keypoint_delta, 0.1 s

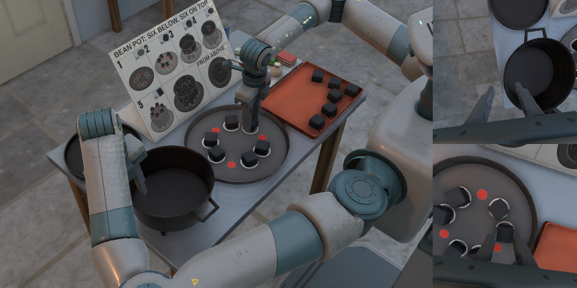R 108 1010 1013, 0 100 0, 56 0 83, 37. L -197 875 628, 8 99 9, 66 -13 74, 54. Base. Camera 1040, 0 74 67, 100 0 0

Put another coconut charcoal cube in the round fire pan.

R500505500520500531479500470 L500500500 B500500500
